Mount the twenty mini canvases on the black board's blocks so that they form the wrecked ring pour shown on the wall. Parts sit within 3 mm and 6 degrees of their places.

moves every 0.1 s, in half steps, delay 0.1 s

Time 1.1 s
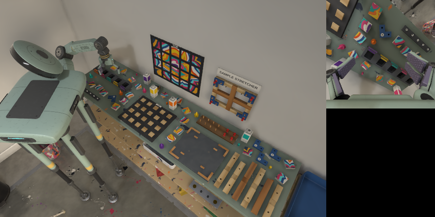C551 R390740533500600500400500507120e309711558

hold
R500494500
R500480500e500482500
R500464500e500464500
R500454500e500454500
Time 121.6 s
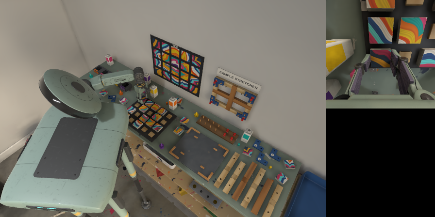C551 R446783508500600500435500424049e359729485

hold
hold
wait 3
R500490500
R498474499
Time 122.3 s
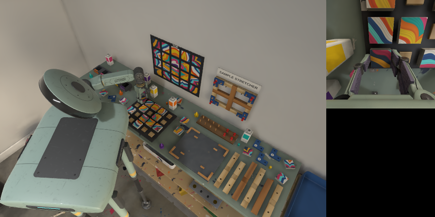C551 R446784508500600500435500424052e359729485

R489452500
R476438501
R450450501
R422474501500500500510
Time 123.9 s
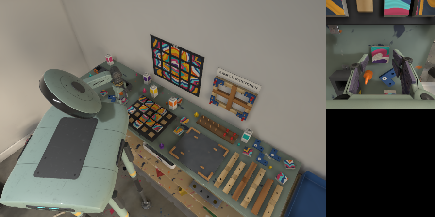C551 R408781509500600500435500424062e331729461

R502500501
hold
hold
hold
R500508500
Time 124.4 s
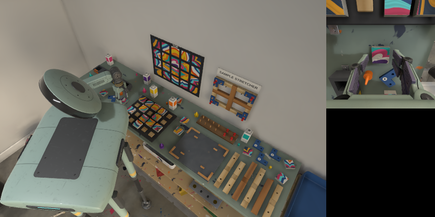C551 R408781509500600500435500424062e331729461

R499516502
R499520502
R500518500
R500514500
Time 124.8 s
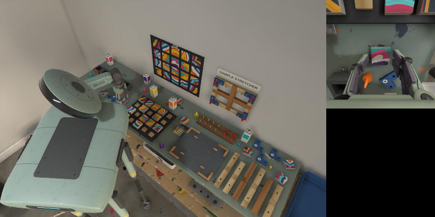C551 R408785509500600500435500424062e331730461

R500510500500500500480
R500506500
R500504500
hold
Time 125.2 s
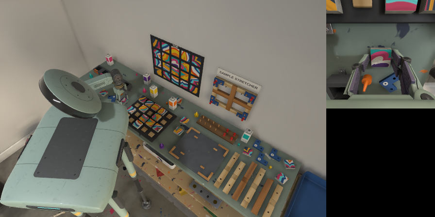C551 R408786509500600500435500424055e331731462

hold
hold
hold
R500500500500500500492
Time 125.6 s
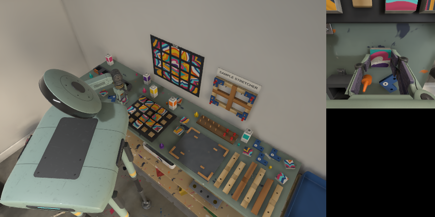C551 R408787509500600500435500424049e331731462

hold
hold
R503490497500492500500
R509474493500482500500
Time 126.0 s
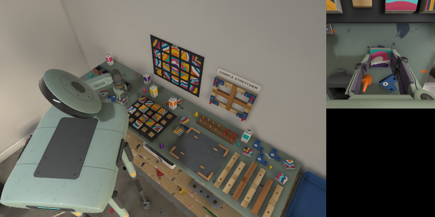C551 R408786509500600500436500423049e331731462

R523448486500472500500
R534432479500466500500
R541438474500464500500
R547456469500462500500
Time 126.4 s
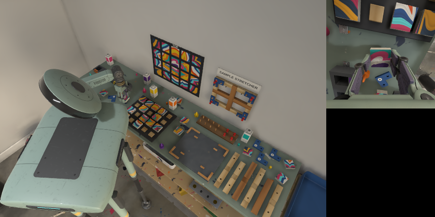C551 R413775506500600500453500412049e333725462

R550478468500462500500
R549494470500462500500
R547500469500462500500
R547500469498462499500
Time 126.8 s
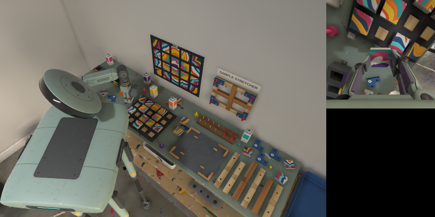C551 R423771499499600500480500402049e339716465

R550500468499462497500e527494524
R549500470501464498500e527510530
R547502469500462500500e531504530
R547500469500462500500e534502529
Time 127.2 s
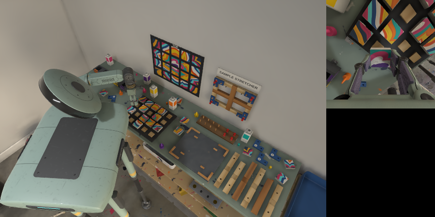C551 R434771492500600500507500400049e345714470

R549500470500464500500e533506531
R549500470500462500500e538500528
R549500470498462499500e541498527
R548500468499462497500e541504527
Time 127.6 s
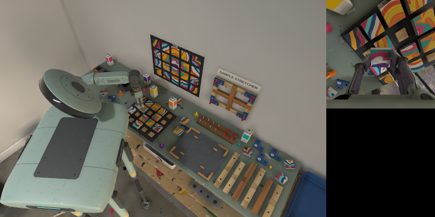C551 R445771485499600500538500407049e355714477

R548500468501462498500e543500526
R549500470500462500500e547502528
R546500471500464500500e548506526
R544502472500464500500e546500521
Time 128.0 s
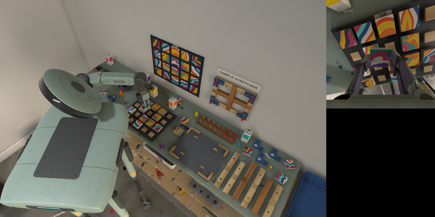C551 R454771479500600500559500419049e362714482

R532508479500466500500
R521518487498470499500
R509530495499482497500
R503534499501492498500
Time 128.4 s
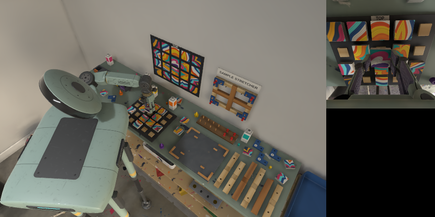C551 R460774475500600500576500435049e370713485

R500526500
R500514500
R500506500
hold
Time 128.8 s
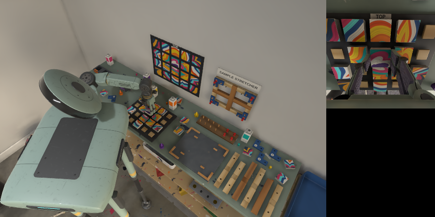C551 R460779475500600500577500436049e370715485

hold
hold
R497506501
R497514501500502500500
R500518500
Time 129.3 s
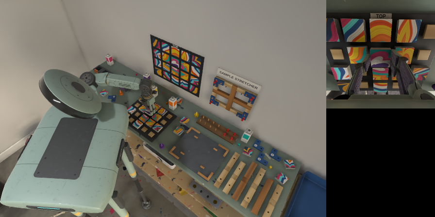C551 R460780475500600500577500436049e370715486

R500518500
R500514500
R500512500
hold
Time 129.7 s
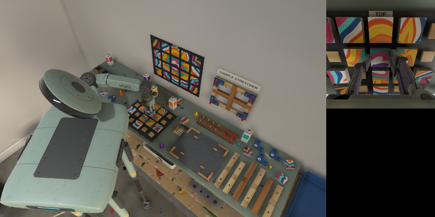C551 R460783475501600500576500435049e370716486

hold
hold
R500502500499500502510
R500502500499500502503
R500502500500500500500
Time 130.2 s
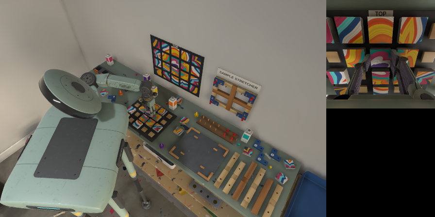C551 R460784475500600500576500435051e370717486

R500500500
hold
hold
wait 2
R500488500
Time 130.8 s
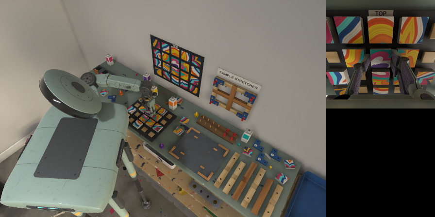C551 R460784475500600500576500435052e370717486

R499472502
R491450507
R477438514500500500510
R449452529
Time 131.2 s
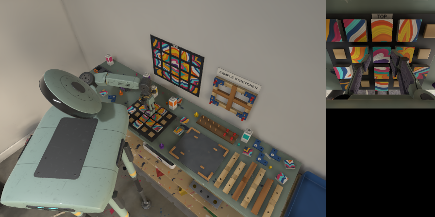C551 R459776476500600500576500435052e369714485

R426476543
R412494553
R406498555e419532461
R403500558
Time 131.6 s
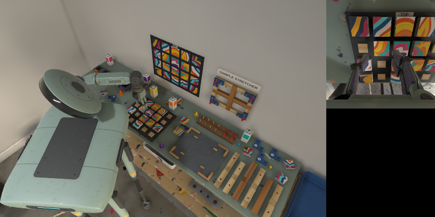C551 R440771487501600500576499435062e350717476

R403502558
R400502559
R403500558
R403500558
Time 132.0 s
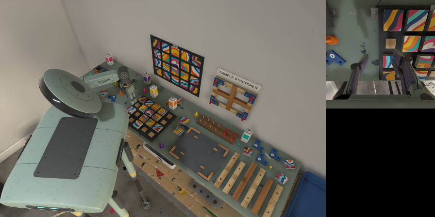C551 R422771498501600500576499435062e339722468

R406500557
R403502558501502503500e466500456
R403502558e474484457
R403500558e479492466
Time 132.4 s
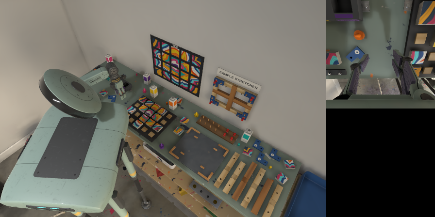C551 R399772512500600500576500435062e329724456

R402498560e481504473
R406500557500500500500
R405500558
R409502554
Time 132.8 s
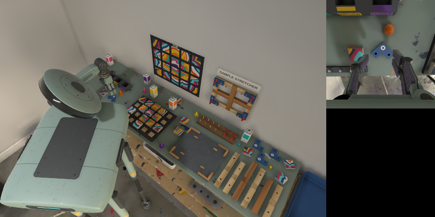C551 R381771523501600499576499435062e326725453

R415504550
R439514538
R465528522
R487540512
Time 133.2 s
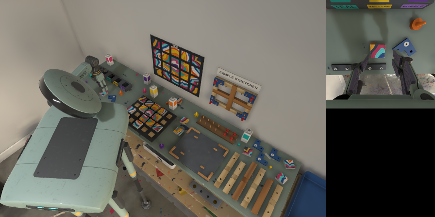C551 R365773532501600499576499435062e326727452

R496542505
R502532501
R501518498
R500506500
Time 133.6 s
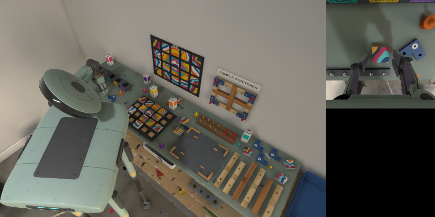C551 R364781533500600500576500435062e325731452

hold
hold
hold
R501508498
R501516498500502500500
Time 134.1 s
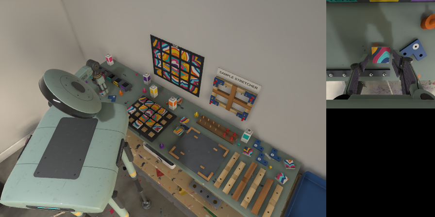C551 R364781533500600500576500435062e325731452

R500520500
R500518500
R500514500
R500510500500500500480
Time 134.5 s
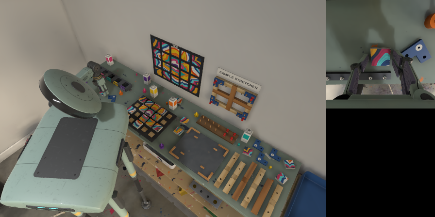C551 R364785533500600500575500434062e324733452

R500506500
hold
hold
hold
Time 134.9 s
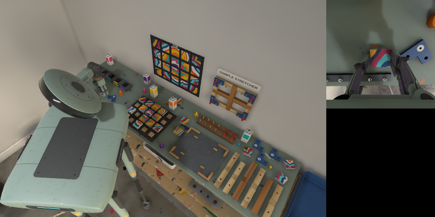C551 R364786533500600500575500434050e324734452

hold
hold
R500500500500500500492
hold
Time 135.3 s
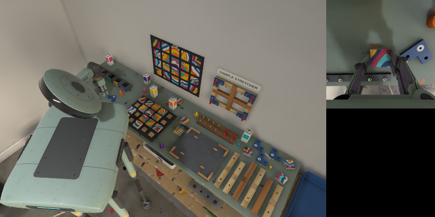C551 R364786533500600500575500434049e324734452

hold
R500490500
R500474500
R500448500
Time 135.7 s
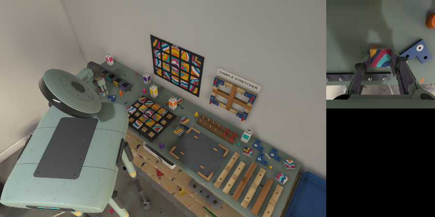C551 R364785533500600500575500434049e324734452

R500428500
R500418500
R500416500
R500416500
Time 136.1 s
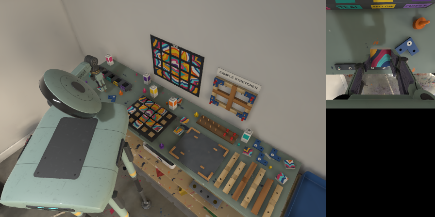C551 R364770533500600500575500434049e326727452

R500422500
R500442500
R500464500
R500484500
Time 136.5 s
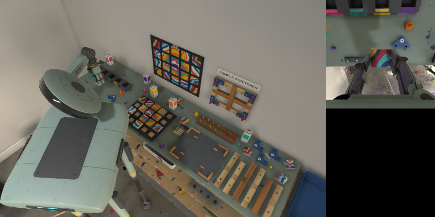C551 R364755533500600500575500434049e329719453

hold
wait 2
B499499499
B497494495
B493486489
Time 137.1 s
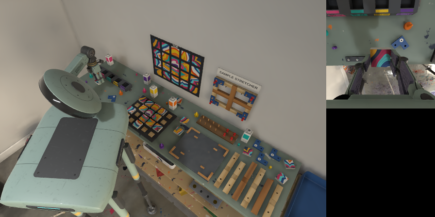C551 R364754532500600500575500434049e329718453

B488478483
B484472478
B481467474
B479463471
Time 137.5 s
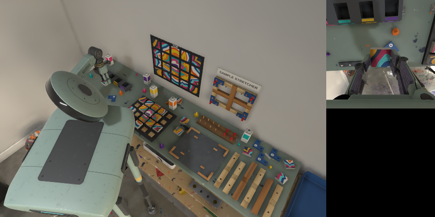C551 R381754529500600500572500430049e342718451

B477461469
B476461469
B477462469
B479463471
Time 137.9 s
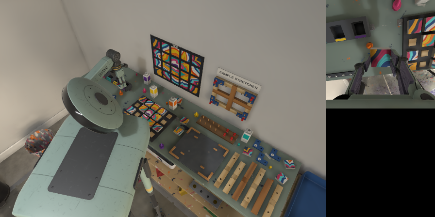C551 R412754518500600500565500424049e366718444

B481466473
B483470476
B486477481
B491484487
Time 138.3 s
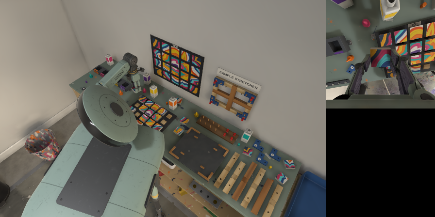C551 R440754507500600500559500419049e388718437

B495491493
B498496497
B499494496
B497488492
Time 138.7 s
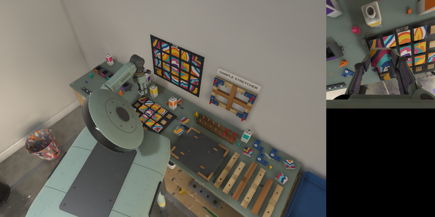C551 R448754502500600500557500418049e396718434

B495480486
B493474482
B491469478
B490465476
